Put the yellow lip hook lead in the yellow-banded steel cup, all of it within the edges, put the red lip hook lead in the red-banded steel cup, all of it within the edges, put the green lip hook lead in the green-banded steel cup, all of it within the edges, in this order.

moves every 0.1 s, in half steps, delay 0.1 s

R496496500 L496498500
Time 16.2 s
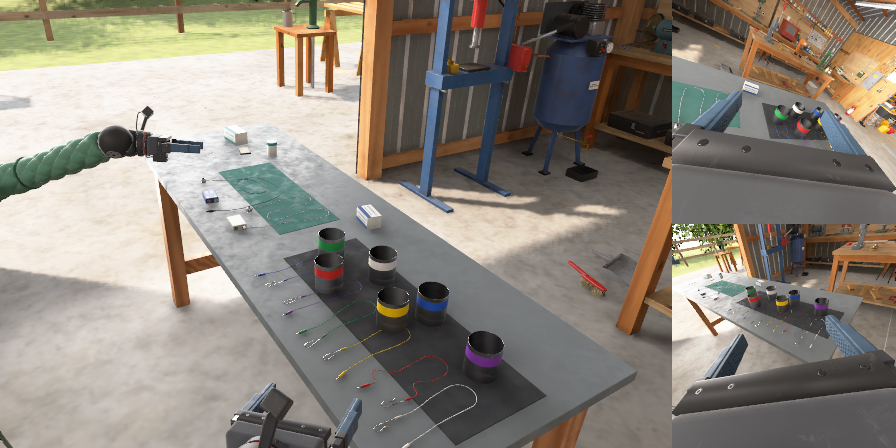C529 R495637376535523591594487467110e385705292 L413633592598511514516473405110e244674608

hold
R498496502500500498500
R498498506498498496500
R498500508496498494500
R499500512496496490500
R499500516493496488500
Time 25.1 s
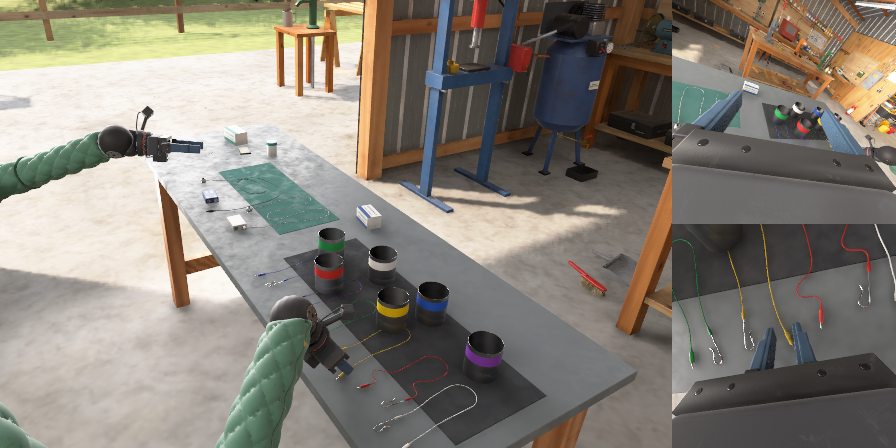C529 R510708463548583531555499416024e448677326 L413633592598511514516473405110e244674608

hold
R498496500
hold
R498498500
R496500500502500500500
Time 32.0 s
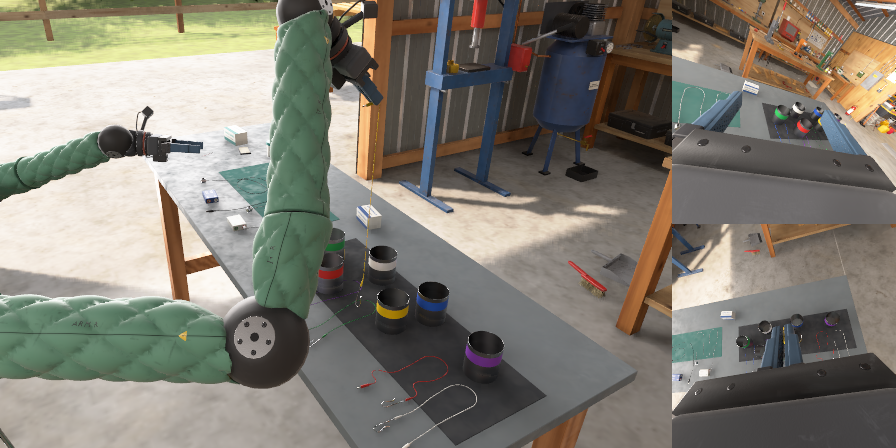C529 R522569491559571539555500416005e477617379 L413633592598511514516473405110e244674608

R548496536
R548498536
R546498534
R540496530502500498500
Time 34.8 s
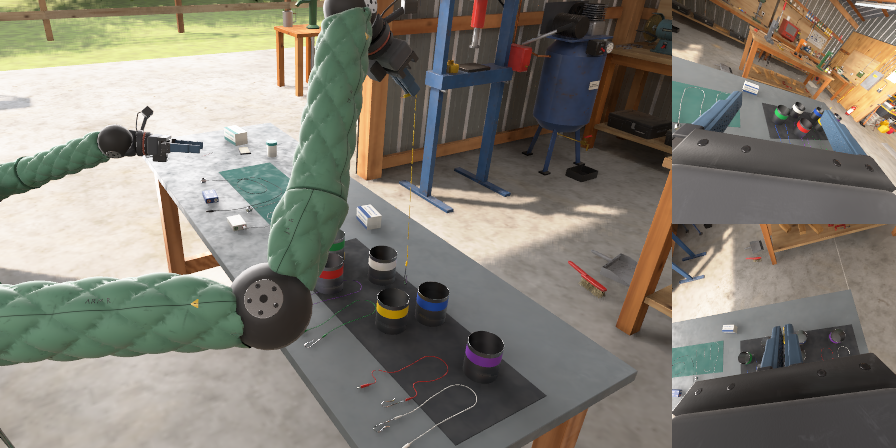C529 R539569504560570539555500416005e477614393 L413633592598511514516473405110e244674608

hold
hold
hold
hold
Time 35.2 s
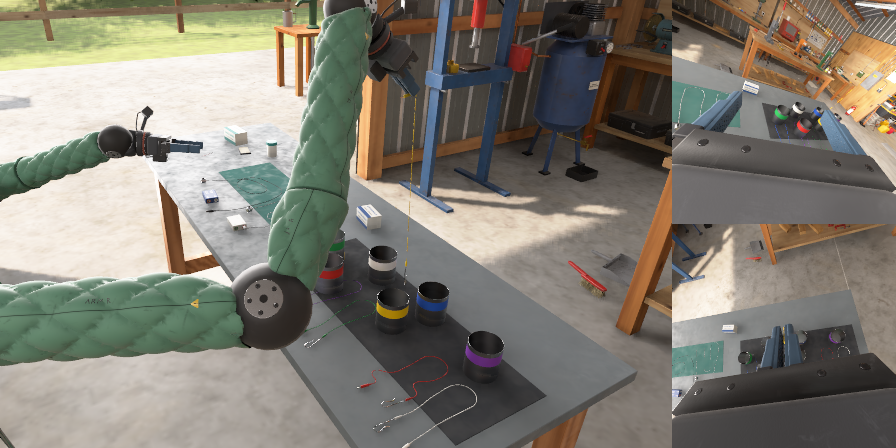C529 R539569504560570539555500416005e477614393 L413633592598511514516473405110e244674608

hold
hold
hold
hold
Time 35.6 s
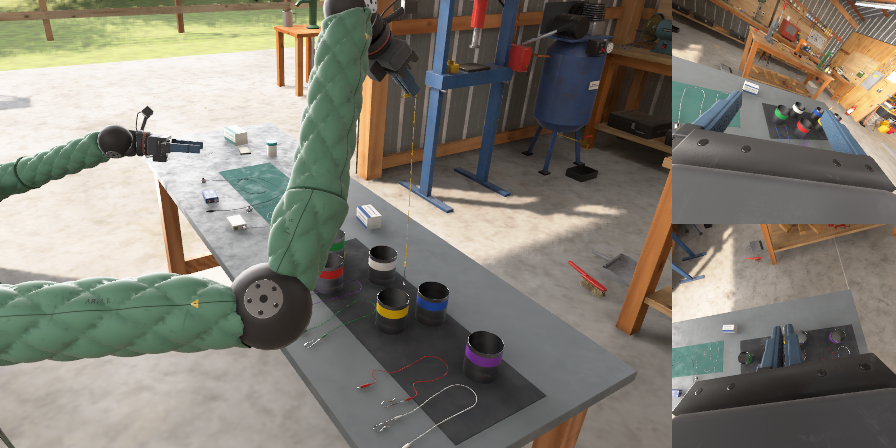C529 R539569504560570539555500416005e477614393 L413633592598511514516473405110e244674608

hold
hold
hold
hold
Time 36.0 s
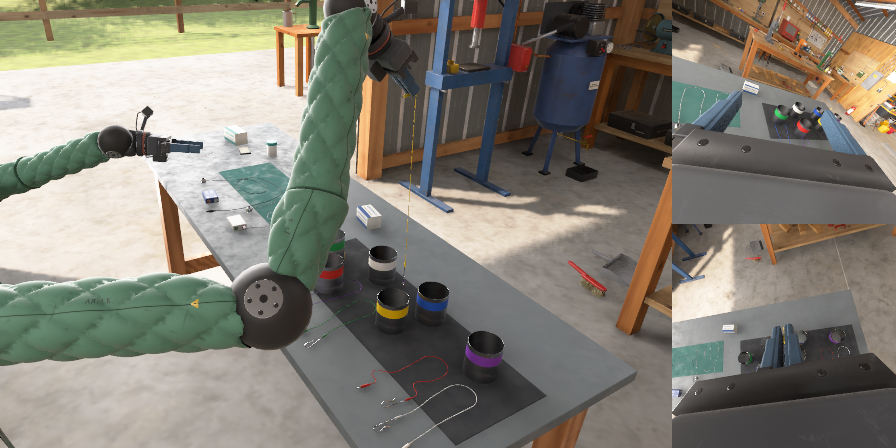C529 R539569504560570539555500416005e477614393 L413633592598511514516473405110e244674608

hold
hold
hold
hold
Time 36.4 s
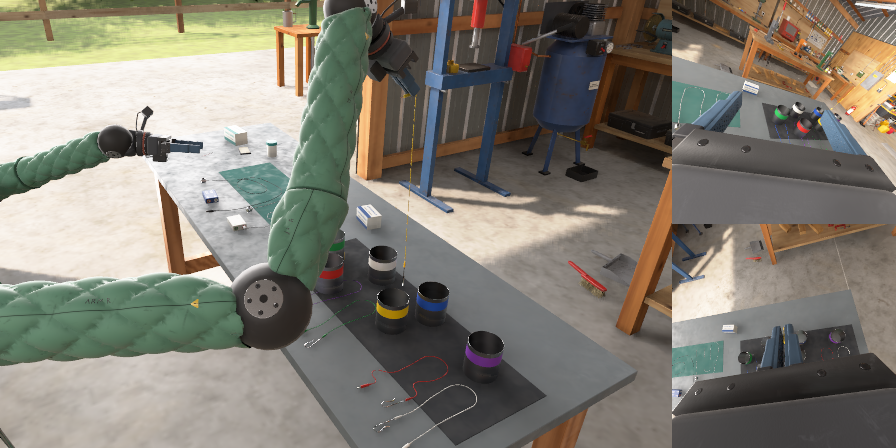C529 R539569504560570539555500416005e477614393 L413633592598511514516473405110e244674608

hold
hold
hold
hold
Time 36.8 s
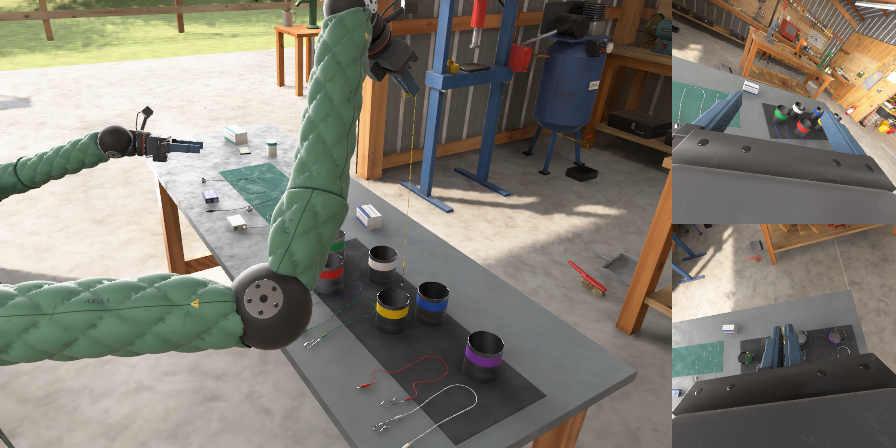C529 R539569504560570539555500416005e477614393 L413633592598511514516473405110e244674608

hold
hold
hold
hold
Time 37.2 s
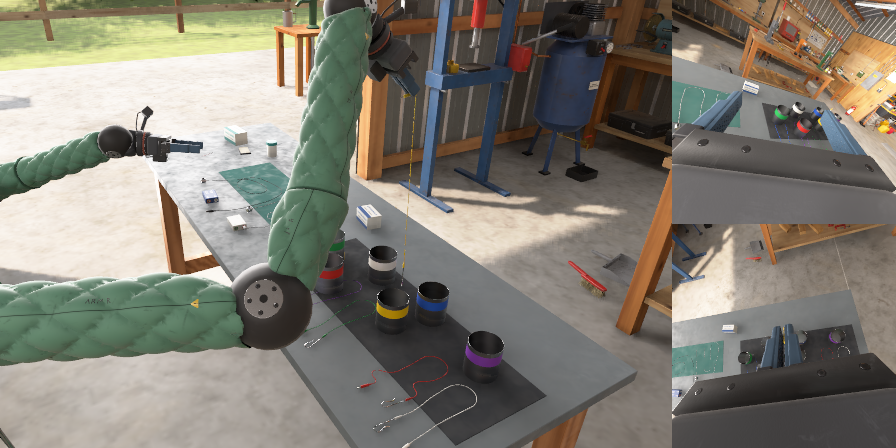C529 R539569504560570539555500416005e477614393 L413633592598511514516473405110e244674608

hold
hold
hold
hold
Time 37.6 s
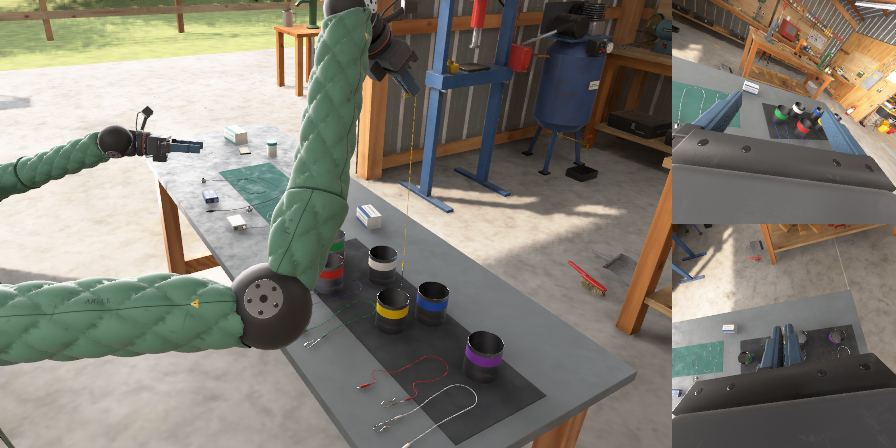C529 R539569504560570539555500416005e477614393 L413633592598511514516473405110e244674608

hold
hold
hold
hold
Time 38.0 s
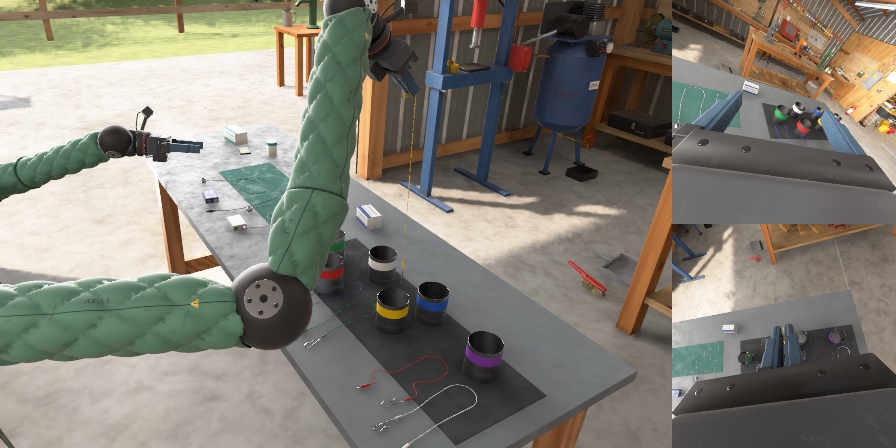C529 R539569504560570539555500416005e477614393 L413633592598511514516473405110e244674608

hold
hold
hold
hold
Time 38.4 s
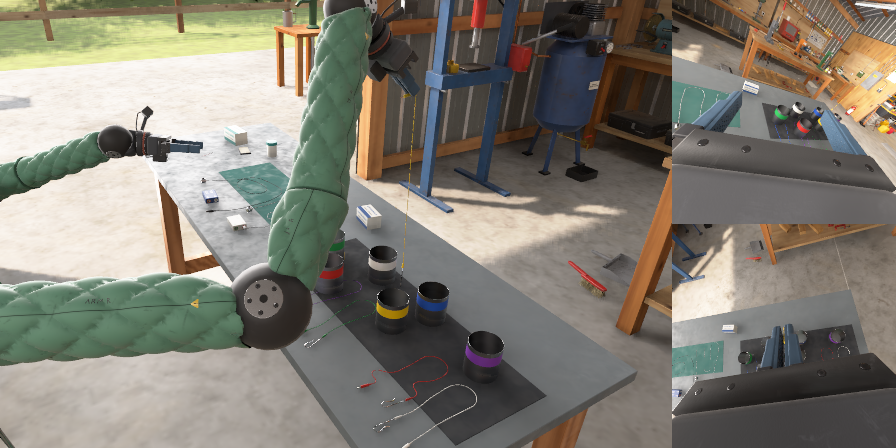C529 R539569504560570539555500416005e477614393 L413633592598511514516473405110e244674608

hold
hold
hold
hold
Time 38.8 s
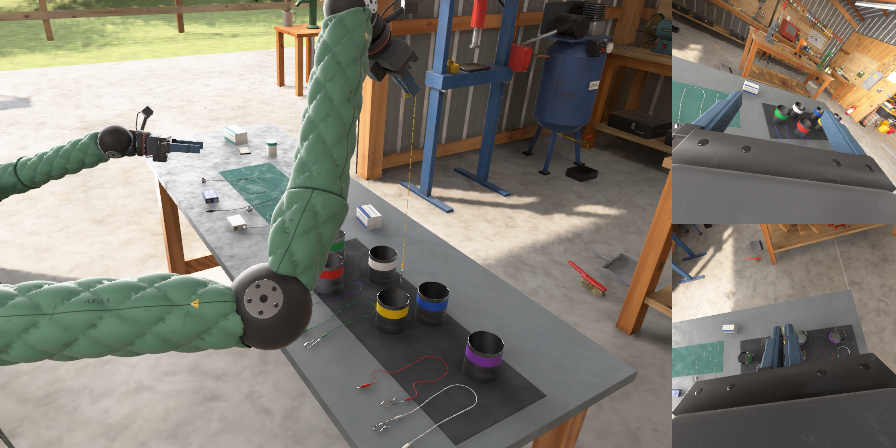C529 R539569504560570539555500416005e477614393 L413633592598511514516473405110e244674608

hold
hold
hold
hold
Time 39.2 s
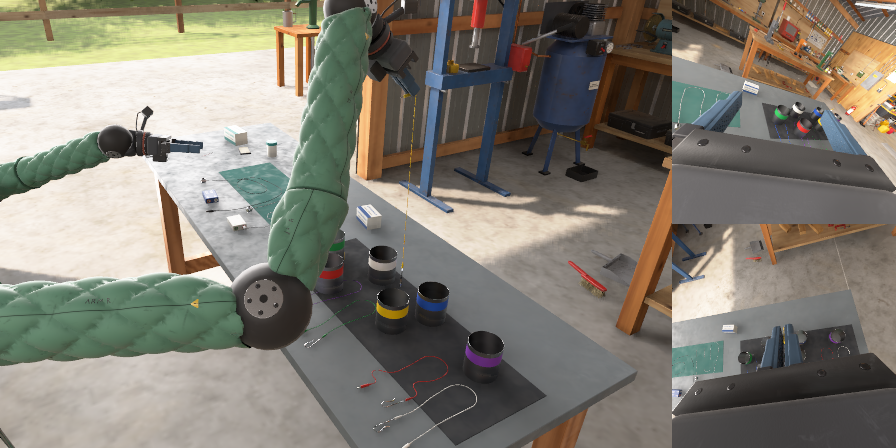C529 R539569504560570539555500416005e477614393 L413633592598511514516473405110e244674608

hold
hold
hold
hold
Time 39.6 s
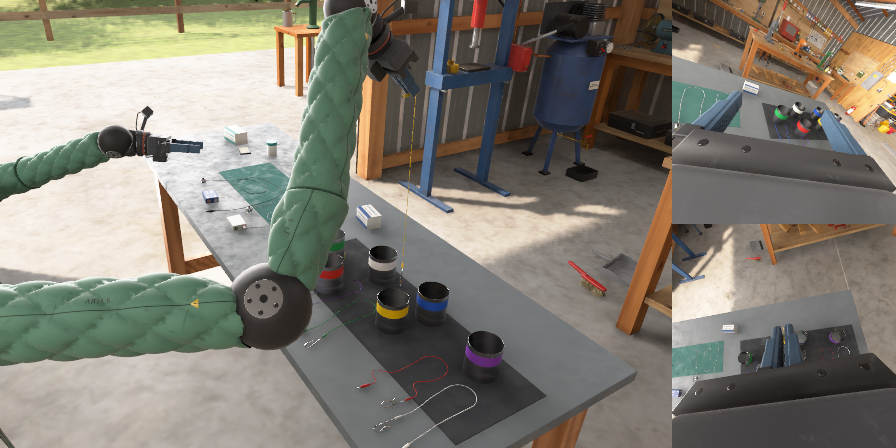C529 R539569504560570539555500416005e477614393 L413633592598511514516473405110e244674608

hold
hold
hold
hold
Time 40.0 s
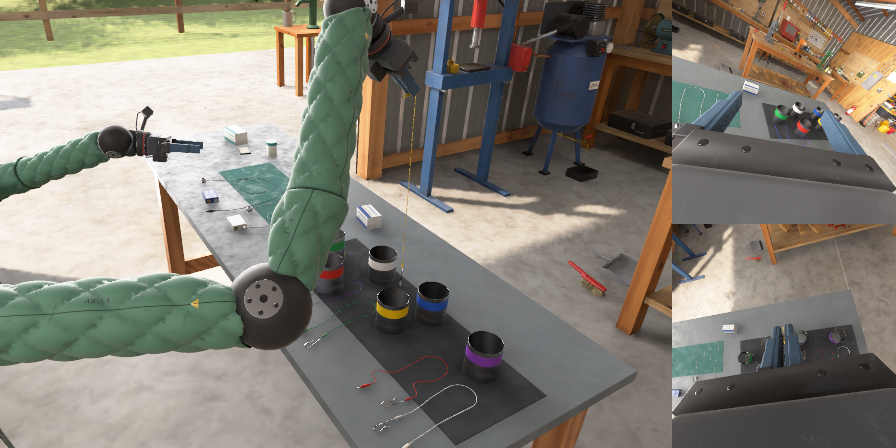C529 R539569504560570539555500416005e477614393 L413633592598511514516473405110e244674608

hold
hold
hold
hold
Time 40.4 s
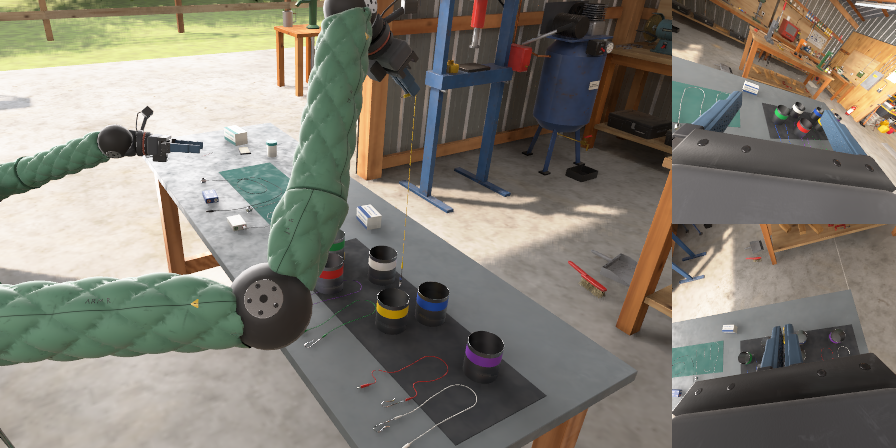C529 R539569504560570539555500416005e477614393 L413633592598511514516473405110e244674608

hold
R490514493498500502500
R481536487496500504500
R481552485496500504500
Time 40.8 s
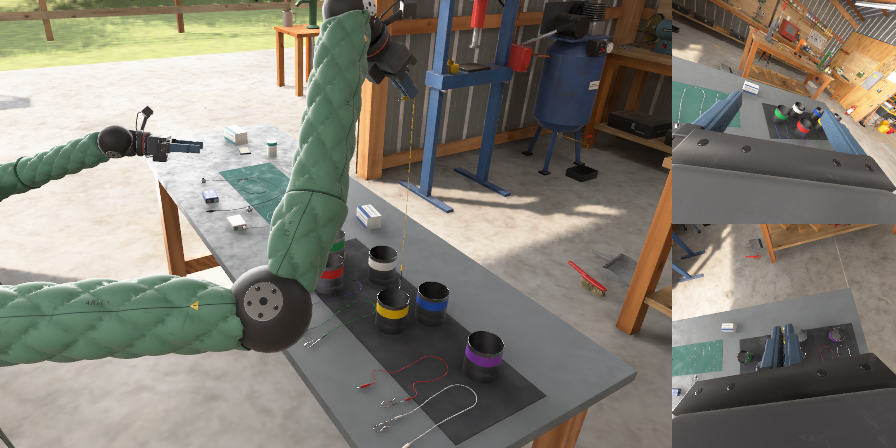C529 R538572504559571538554500416005e477614392 L413633592598511514516473405110e244674608

R481562483496500506500
R475566481496500506500
R469566480496500506500
R471558481496500506500
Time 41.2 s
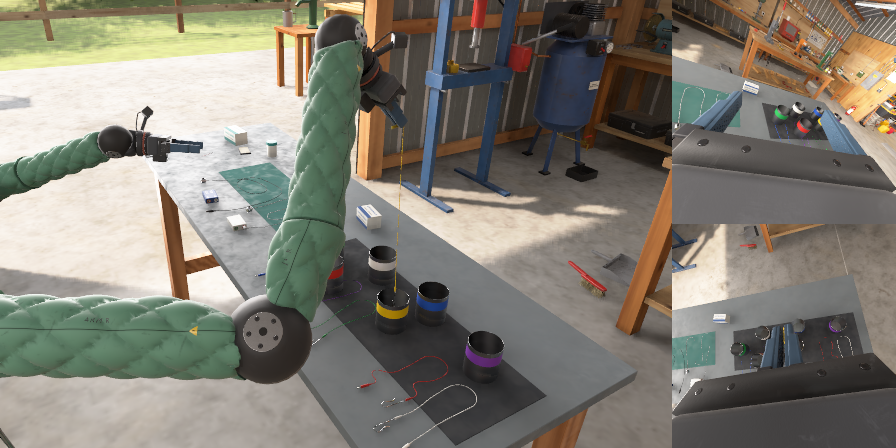C529 R533586500556574536554499416005e477622386 L413633592598511514516473405110e243674608

R477550487498500506500
R498534498498500504500
R517524511
R535518526498500502500
